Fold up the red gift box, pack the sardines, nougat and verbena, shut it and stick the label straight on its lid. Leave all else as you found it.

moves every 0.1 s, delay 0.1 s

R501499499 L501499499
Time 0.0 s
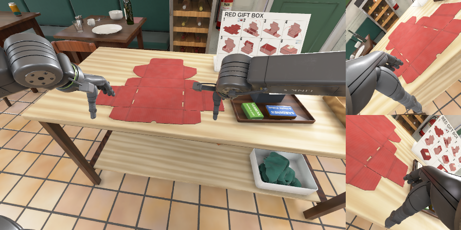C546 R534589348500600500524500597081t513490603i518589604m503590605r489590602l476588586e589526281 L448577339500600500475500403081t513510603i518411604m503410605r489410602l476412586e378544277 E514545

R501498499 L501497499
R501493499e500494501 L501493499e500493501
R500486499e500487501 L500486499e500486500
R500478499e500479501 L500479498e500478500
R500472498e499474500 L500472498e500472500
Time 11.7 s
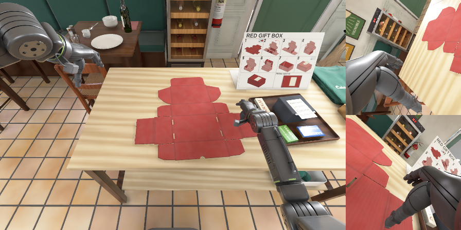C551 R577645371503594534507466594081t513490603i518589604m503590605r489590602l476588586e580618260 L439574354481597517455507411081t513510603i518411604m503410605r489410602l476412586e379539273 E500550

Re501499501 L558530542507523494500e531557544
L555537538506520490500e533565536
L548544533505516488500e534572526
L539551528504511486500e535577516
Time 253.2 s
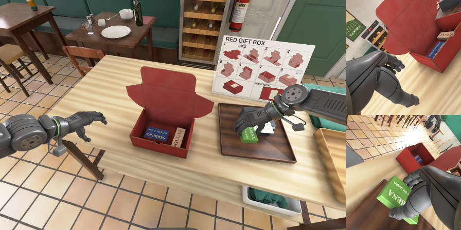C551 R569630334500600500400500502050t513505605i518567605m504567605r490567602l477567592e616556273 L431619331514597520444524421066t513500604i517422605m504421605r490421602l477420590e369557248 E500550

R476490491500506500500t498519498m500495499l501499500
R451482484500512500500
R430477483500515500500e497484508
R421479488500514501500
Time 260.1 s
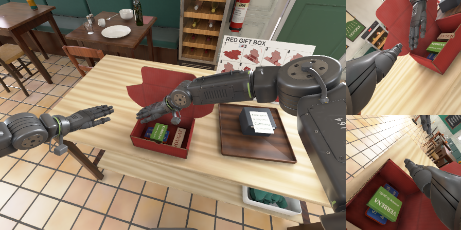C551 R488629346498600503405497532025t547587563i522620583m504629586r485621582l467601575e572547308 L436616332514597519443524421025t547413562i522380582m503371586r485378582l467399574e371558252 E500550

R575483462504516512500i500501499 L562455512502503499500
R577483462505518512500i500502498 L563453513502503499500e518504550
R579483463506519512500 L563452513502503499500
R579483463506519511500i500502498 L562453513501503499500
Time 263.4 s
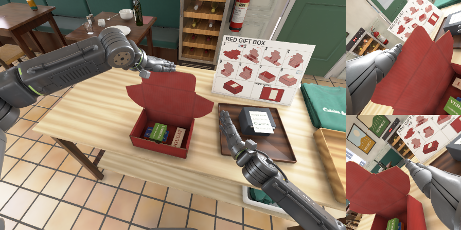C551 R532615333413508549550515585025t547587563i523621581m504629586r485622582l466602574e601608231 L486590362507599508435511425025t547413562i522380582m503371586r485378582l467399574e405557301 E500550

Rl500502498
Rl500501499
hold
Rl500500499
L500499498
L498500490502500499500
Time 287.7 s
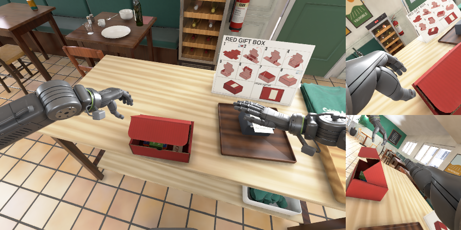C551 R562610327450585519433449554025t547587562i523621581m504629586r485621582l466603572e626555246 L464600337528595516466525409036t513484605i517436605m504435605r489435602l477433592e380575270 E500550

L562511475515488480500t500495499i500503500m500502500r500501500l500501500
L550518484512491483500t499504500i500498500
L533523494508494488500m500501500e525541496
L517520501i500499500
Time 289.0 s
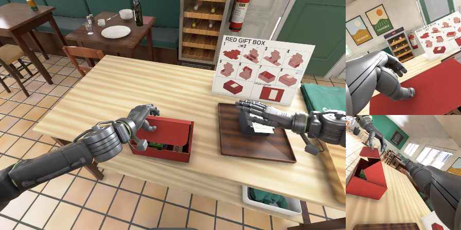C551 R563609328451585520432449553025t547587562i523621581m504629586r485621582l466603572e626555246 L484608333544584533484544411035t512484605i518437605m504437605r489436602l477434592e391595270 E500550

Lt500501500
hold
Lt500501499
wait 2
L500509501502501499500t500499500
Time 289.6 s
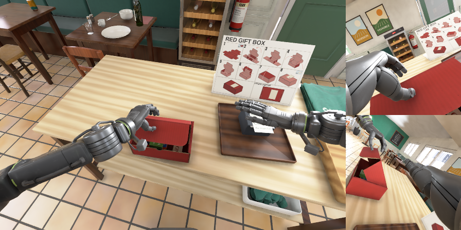C551 R563609328451585520432449553025t547587562i523621581m504629586r485621582l466603572e626555246 L484608333544584533484544411036t513485604i518437605m504437605r489436602l477434592e391595270 E500550

L501518502504501499500
L500526502507501499500
L500529499511500498500
L499529493516500497500
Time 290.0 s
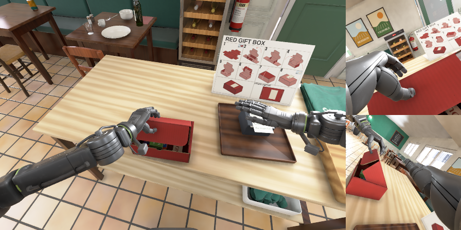C551 R563609328451585520432449553025t547587562i523621581m504629586r485621582l466603572e626555246 L484613334545581537484548414036t513485604i518437605m504437605r489436602l477434592e391597267 E500550

L498528488521500496500t499499500
L497527485523500496500
L497526485523500496500
L498525486523500496500t498500500m499500500e533537436
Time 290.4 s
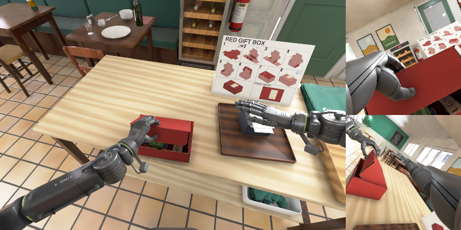C550 R563609328451585520432449553025t547587562i523621581m504629586r485621582l466603572e626555246 L483621332548569553487566426036t514485604i518437605m504436605r489436602l477434592e394606254 E500550

L498526487520500497500e546537431
L498522489513500499500r500501500e541528446
L498516492m500501500e528517466
Le513507485
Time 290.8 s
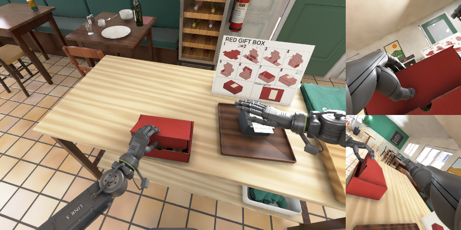C550 R563609328451585520432449553025t547587562i523621581m504629586r485621582l466603572e626555246 L483628328551555566489580441037t513485604i517436605m503436605r489435602l477434592e404617234 E500550

R499499500 L499503499
Lm500502499r501502499
Lt498498500i500501500m500503499
hold
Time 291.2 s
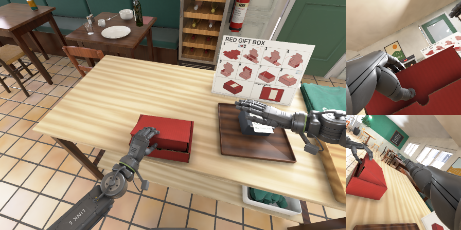C550 R563609328451585520432449553025t547587562i523621581m504629586r485621582l466603572e626555247 L483629328550555566489580442037t513486605i518436605m503436605r490436602l477434592e408619231 E500550

Lm501503500r500502500
hold
L499498500497500500500t499497500
L499496499490500501500r500502500
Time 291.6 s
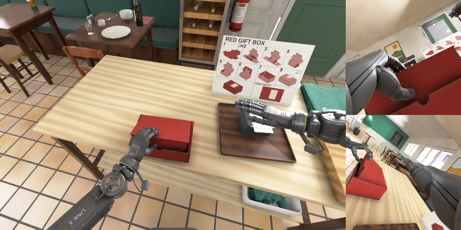C550 R563609328451585520432449553025t547587562i523621581m504629586r485621582l466603572e626555247 L483629328550555566489580441037t512486605i517437605m504437605r490436602l477434592e407618231 E500550

L499496499483500503500
L499497498477500504500
L499499497473500505500t500496499m500502499
L499501496470500506500
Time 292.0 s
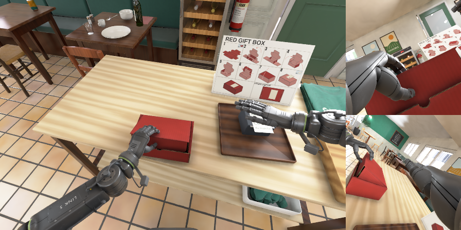C550 R563609328451585520432449553025t547587562i523621581m504629586r485621582l466603572e626555246 L483628328549567556488569428036t512486605i517437605m504437605r490436602l477434592e399613241 E500550

L498504496469501506500
L498508495468501506500
L498512495469501506500t500501500m499501500
L499515495472501505500t501502500m499500500r499502500
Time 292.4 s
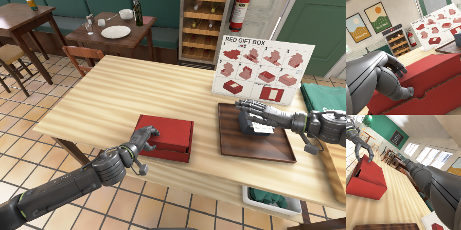C551 R563609328451585520432449553025t547587562i523621581m504629586r485621582l466603572e626555246 L482631326543586526483536408032t512482604i517437605m504438605r490436602l477434592e392602258 E500550

L499517495476501504500m500499501e501488526
L499516496483500503500
L499513497m500499500r500503499
L499509498
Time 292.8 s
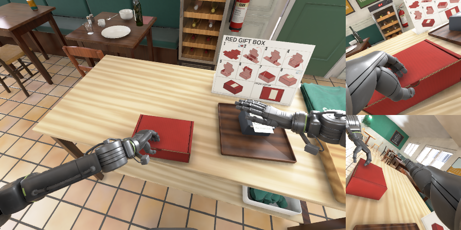C551 R563609328451585520432449553025t547587562i523621581m504629586r485621582l466603572e626555246 L482635324539592508482516403034t513484604i517437605m504437605r489436602l477434592e392600264 E500550

hold
hold
Lr499504501
Lr499505501
hold
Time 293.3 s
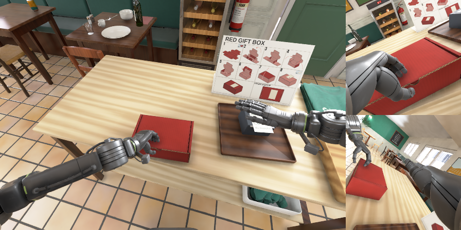C550 R563609328451585520432449553025t547587562i523621581m504629586r485621582l466603572e626555247 L482636325538592507482515403034t513484604i517437605m503437605r490435601l477434592e392600265 E500550

L499498498r498505502
L499483496
L495470496499501499500
L488462498500503499500r500502500
L477465501502505500500r501498500
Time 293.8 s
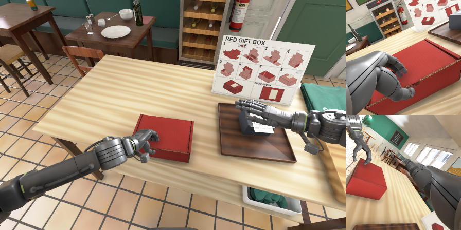C551 R563609328451585520432449553025t547587562i523621581m504629586r485621582l466603572e626555246 L481630323538592506481514403034t513484604i517437605m503437605r488440603l477434592e390596266 E500550

L462474506503509501500r501497499
L450483511505512502500
L441489514506514502500
L436492516506514503500r500499500
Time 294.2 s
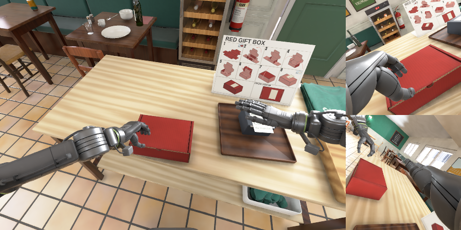C551 R563609328451585520432449553025t547587562i523621581m504629586r485621582l466603572e626555246 L472623325538592505473517405034t513484604i517437605m503437605r489437602l477434592e382587264 E500550

L434493516506514503500
L434493517506514503500
L434493517507514502500
L443493516506512501500
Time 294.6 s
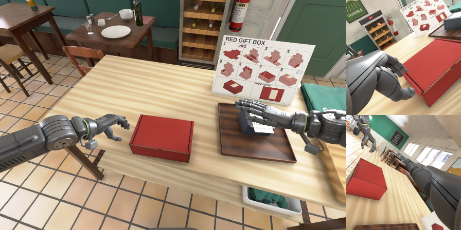C551 R563609328451585520432449553025t547587562i523621581m504629586r485621582l466603572e626555246 L452621331536593505457521412034t513484604i517437605m503437605r489436602l477434592e373570257 E500550

L462494510505508501500
hold
hold
hold
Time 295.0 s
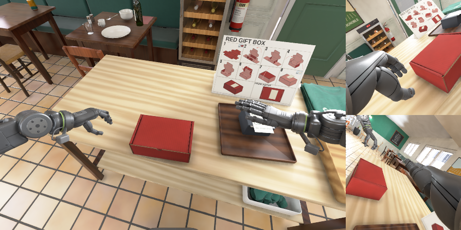C551 R563609328451585520432449553025t547587562i523621581m504629586r485621582l466603572e626555246 L437619335535593507448526418034t513484604i517437605m503437605r489436602l477434592e371564253 E500550

hold
L500500499
Rt507495503i499497504m500499502
Rt519475516i498488512m500491509r501496504l501499501
Rt514450531i496478518m500477516r502487512l503496505
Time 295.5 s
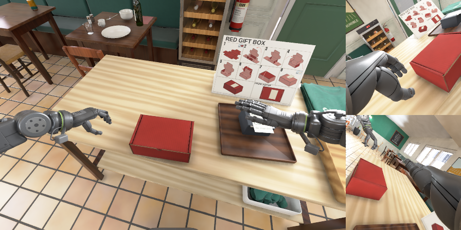C551 R563609328451585520432449553026t548586563i523620582m504629586r485621582l466603572e626555246 L437619335535593507448526419034t513484604i517437605m503437605r489436602l477434592e371564253 E500550

Rt488428539i496477517m500470516r503481515l506492508
Rt455424529i497479512m500472511r503476515l508488512
Rt452445513r502485508l507491508
Rt470469501m500490502r502487505l504494505
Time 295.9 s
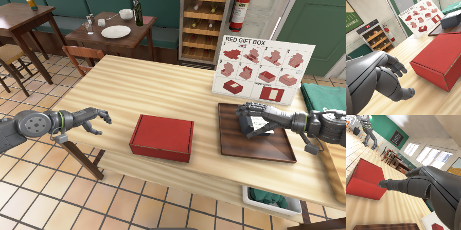C551 R563609328451585520432449553073t537509606i518594602m504596604r488599599l473594581e626555246 L437619335535593507448526419034t513484604i517437605m503437605r489436602l477434592e371564253 E500550

Rt489487497
Rt494496498l501497502
Rr500498501
R501501497500501501500t496500500
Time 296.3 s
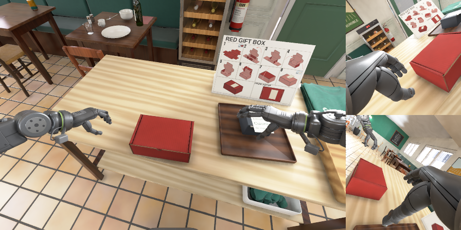C551 R563609328451585520432449553081t517490603i518590604m504590605r490591602l475590584e626555246 L437619335535593507448526419034t513484604i517437605m503437605r489436602l477434592e371564253 E500550

R504503495500501503500
R507505492500502506500l500499501
R512507489501503508500
R517509487502506510500
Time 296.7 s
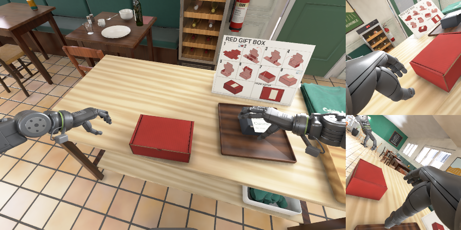C551 R564610327449584520434447553081t513489603i518590604m504590605r490590602l476588585e626555245 L437619335535593507448526419034t513484604i517437605m503437605r489436602l477434592e371564253 E500550

R524509487503509511500
R532509488505513511500
R540508491507517509500l500501500e502496481
R547508494509521506500e502494481
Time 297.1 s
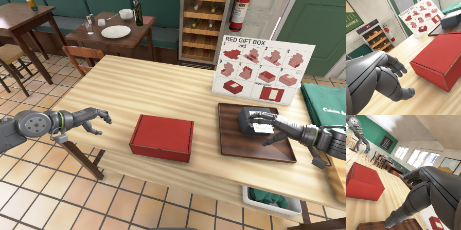C551 R572613323441575529448437557081t513490603i518590604m504590605r490590602l476587586e627555238 L437619335535593507448526419034t513484604i517437605m503437605r489436602l477434592e371564253 E500550

R553508496510524502500
R556507498510525498500
R555506498510524494500
R552505499508522492500
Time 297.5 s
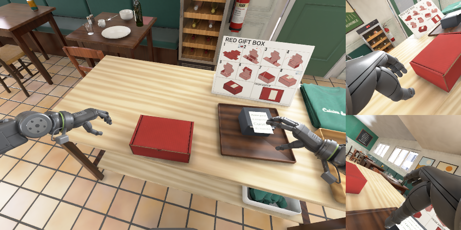C551 R586616322447570548463430561081t513490603i518590604m504590605r490590602l476587587e627554233 L437620335535593507448526419034t513484604i517437605m503437605r489436602l477434592e371564253 E500550

R544505499506519491500e500476511 Le499500500
R534503499504514492500e500476515
R521503499502510494500e500478518
R512503501e500485516
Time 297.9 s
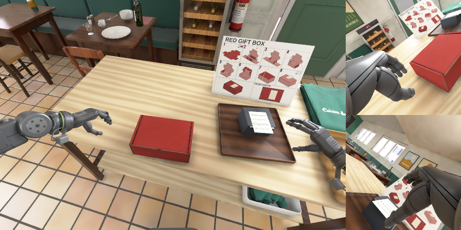C550 R602617322464569563470428563081t513490603i518590604m504590605r490590602l476587587e627551231 L437620335535593507448526419034t513484604i517437605m503437605r489436602l477434592e371564253 E500550

Re499492512
Le500501501
hold
hold
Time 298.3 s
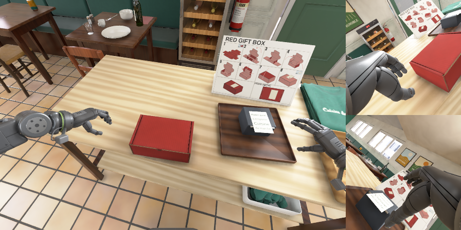C551 R605617323470570565472428564081t513490603i518590604m504590605r490590602l476587587e627546235 L437619335535593507448526419034t513484604i517437605m503437605r489436602l477434592e371564253 E500550

R499513501504500502500t500501500i500497501m500499500r500499500l500498501
R498526504508500503500t500506501i500489501m500493500r500493500l500494503
R497537506510500504500t500511501i500484501m500488500r500488500l500490505
R496541506511500505500t500515501i500486501m500488500r500488500l500489503
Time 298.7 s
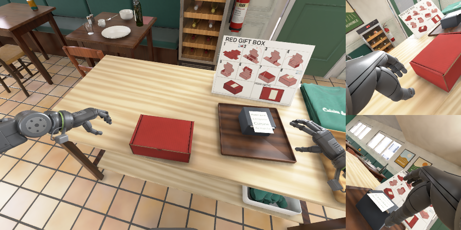C550 R605620324469567568473426561081t513491604i518586605m504588605r490588602l477583588e627550236 L437619335535593507448526419034t513484604i517437605m503437605r489436602l477434592e371564254 E500550

R496542506511500505500t500513500i500488500m500488500r500489500l500488502
R495540506511500505500t500512500i500488500m500488500r500488500l500489500
R496529504508500503500t500512500i500490500m499488500r500488500l500495500
Rt500505500i500495500m499493500r500490500l500496500
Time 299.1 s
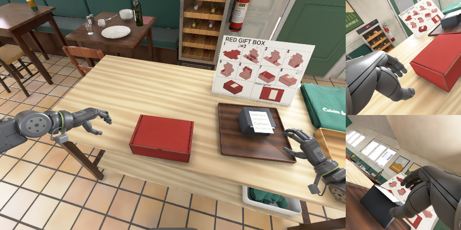C551 R604633326465556575477417551051t513507604i518568605m504572605r490573602l477568592e625568241 L437619335535593507448526419034t513484604i517437605m503437605r489436602l477434592e371564253 E500550

Rt500504500i500498500m500495500r500495500
Rt500499500m500499500r500497500
Rt500508499i500495499m500497499
Rt500501500i500499500m500498500
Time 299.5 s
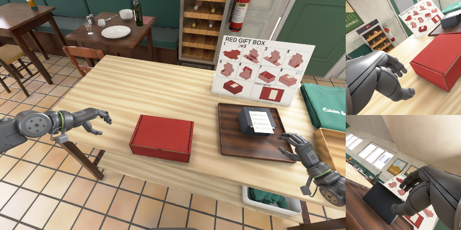C551 R603637327465553577478415548038t513513605i518563605m503564605r490564602l477565592e623573242 L437619335535593507448526419034t513484604i517437605m503437605r489436602l477434592e371564253 E500550

R498500503t500506499i500497499
R495500509t500499500i500502500
R492501515
R491501519
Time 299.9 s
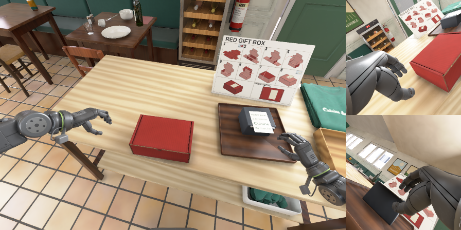C551 R603637328465553577478415548031t513518604i518560605m503563605r490563602l477564592e623574242 L437619335535593507448526419034t513484604i517437605m503437605r489436602l477434592e371564253 E500550

R490501520e495510512
R490501521
R490501520
R489501520
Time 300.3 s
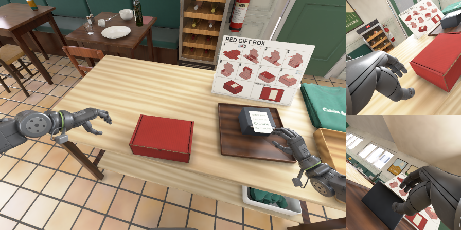C551 R600638334465553577478415548033t513516604i518562605m503562605r490563602l477564592e622577245 L437619335535593507448526419034t513484604i517437605m503437605r489436602l477434592e371564253 E500550

R491501516
R494500510
hold
hold
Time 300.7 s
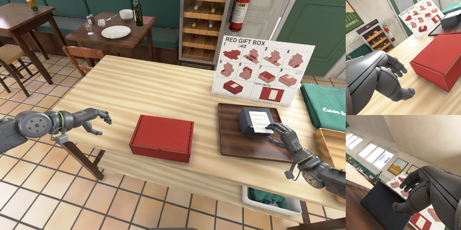C551 R597639340465553577478415548033t513516604i518562605m503562605r490563602l477564592e620580248 L437619335535593507448526419034t513484604i517437605m503437605r489436602l477434592e371564253 E500550

hold
Rt500502501i500499501m500497500r500497500l500497500
Rt500504501i500496501m500495500r500495500l500495500
Rt500505500i500496500m500495500r500495500
Rt500506500i500493500m500495500r500495500l500495500
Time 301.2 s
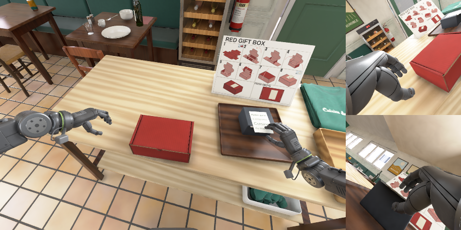C551 R597639341465553577478415548030t513518605i518561606m503560605r490560602l477562592e620580248 L437619335535593507448526419034t513484604i517437605m503437605r489436602l477434592e371564253 E500550

Rt500506500i500493500m500495500r500495500l500495500
Rt500505500m500495500r500495500l500495500
Rt500505500i500494500m500494500r500494500l500495500
Rt500506500i500493500m500494500r500494500l500494500
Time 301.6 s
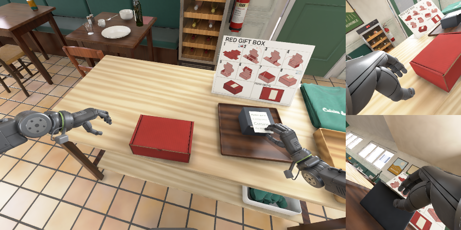C551 R597639341465553577478415548016t513525605i518553606m503553606r490554602l476555592e620580248 L437619335535593507448526419034t513484604i517437605m503437605r489436602l477434592e371564253 E500550

Rt500506500i500493500m500494500r500494500l501494500
Rt500506500i500493500m500494500r500494500l501494500
Rt500506499i500498499r500494500l500494500
Rt500506499i500499498m500500499r500495500l500495500
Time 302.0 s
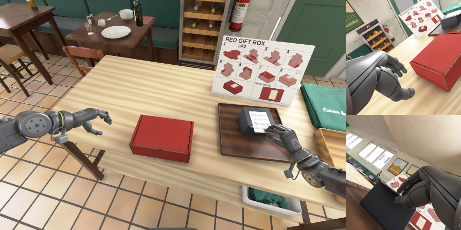C551 R597639341465553577478415548003t513531605i518547607m503548606r490546603l477548592e620580248 L437619335535593507448526419034t513484604i517437605m503437605r489436602l477434592e371564253 E500550

R500499500t500504499i500494498m500497499r500493499l500493500
R500493499t500508497i499491497m500496498r500498499
R500486498r500496498
R501476497t501510497l500498500
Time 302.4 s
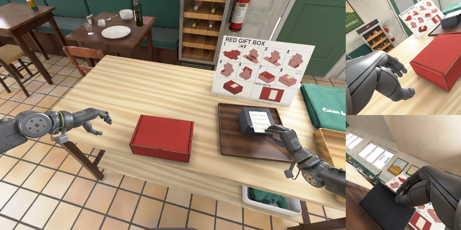C550 R597638341465553577478415548001t513532605i518546606m503546606r489543603l476542592e620580248 L437619335535593507448526419034t513484604i517437605m503437605r489436602l477434592e371564253 E500550

R502467495i500492497
R503456493t501510496i500492497m500498499
R501449492t501510496i499492497m500498499
R494449492m500497499
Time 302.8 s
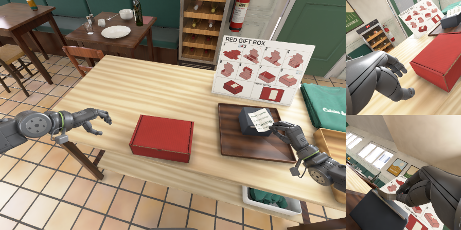C551 R598627339465553577478415548000t513536604i518543606m503544605r489541602l476540592e624569244 L437619335535593507448526419034t513484604i517437605m503437605r489436602l477434592e371564253 E500550

R483453493
R465463494501500501500
R448474495502501501500
R431485495
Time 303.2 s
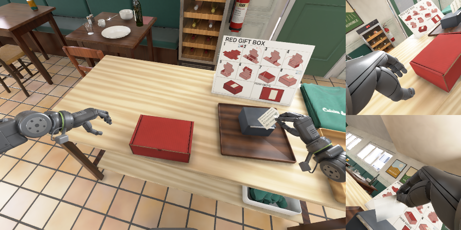C551 R593614338466553577478415548000t512536604i517543606m503543605r489541601l476540592e626560241 L437619335535593507448526419034t513484604i517437605m503437605r489436602l477434592e371564253 E500550

R419493495502501501500
R412497495502501501500
R409498495502502501500e487545522
R409498496
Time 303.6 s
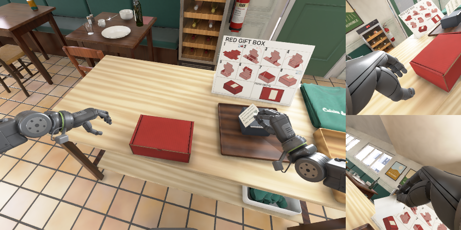C551 R569610337467551579480414547000t512536604i517543606m503543605r489541601l476540592e625566243 L437619335535593507448526419034t513484604i517437605m503437605r489436602l477434592e371564253 E500550

R408498496502502500500
R408499496
R408499495502501500500
R409499495502501501500
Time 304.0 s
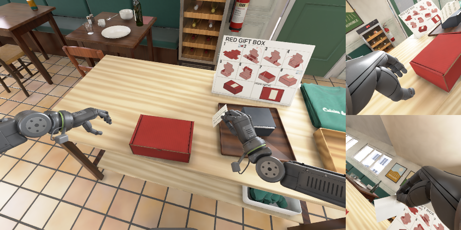C551 R540610337468549581482413546000t512536604i517543606m503543605r489541601l476540592e618584252 L437619335535593507448526419034t513484604i517437605m503437605r489436602l477434592e371564253 E500550

R409499495502502501500e436559536
R409499496
R413499496501502500500
R437498496t503509497m501497498
